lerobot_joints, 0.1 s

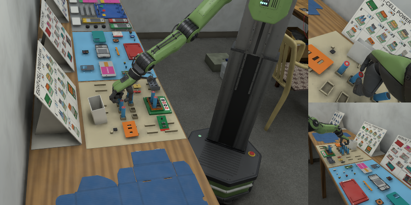R joints 31 26 45 -49 39, 591 -482 52, 0 0 -100, 68 -73 0, 12, tips 17 28 106, 17 66 108, 7 44 74, -10 40 66. Torso joints 829. Base. Camera 1647 34 922, -77 -26 -59, -39 92 10
{"j1.pos": 30.9, "j2.pos": 26.1, "j3.pos": 45.5, "j4.pos": -48.8, "j5.pos": 39.0, "grip.pos": 13, "thumb_x.pos": 17.2, "thumb_y.pos": 27.5, "thumb_z.pos": 106.0, "index_x.pos": 17.3, "index_y.pos": 66.1, "index_z.pos": 107.7, "middle_x.pos": 6.6, "middle_y.pos": 43.5, "middle_z.pos": 73.6, "ring_x.pos": -9.8, "ring_y.pos": 40.1, "ring_z.pos": 65.9, "t1.pos": 829.4, "forward.pos": 0.0, "left.pos": 0.0, "turn_left.pos": 0.0}

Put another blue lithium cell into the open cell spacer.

{"j1.pos": 30.8, "j2.pos": 26.1, "j3.pos": 45.5, "j4.pos": -48.9, "j5.pos": 39.0, "grip.pos": 5, "thumb_x.pos": 17.2, "thumb_y.pos": 32.5, "thumb_z.pos": 106.0, "index_x.pos": 17.3, "index_y.pos": 61.1, "index_z.pos": 107.7, "middle_x.pos": 6.6, "middle_y.pos": 43.5, "middle_z.pos": 73.8, "ring_x.pos": -9.8, "ring_y.pos": 40.3, "ring_z.pos": 65.3, "t1.pos": 829.4, "forward.pos": 0.0, "left.pos": 0.0, "turn_left.pos": 0.0}
